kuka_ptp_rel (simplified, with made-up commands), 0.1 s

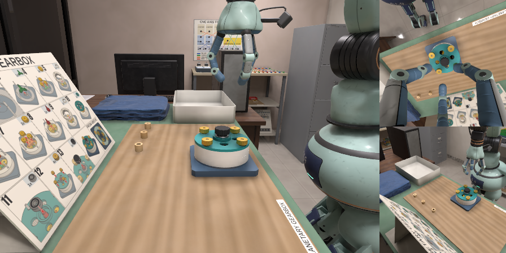R joints -28 -6 123 -5 56 -22, 290 152 222, 0 0 -100, 61 80 0, 49, tips 0 -33 147, 28 16 147, -28 16 146. Torso joints 270. Base. Camera 286 726 288, 18 -93 -31, -98 -19 1

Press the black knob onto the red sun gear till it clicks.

END
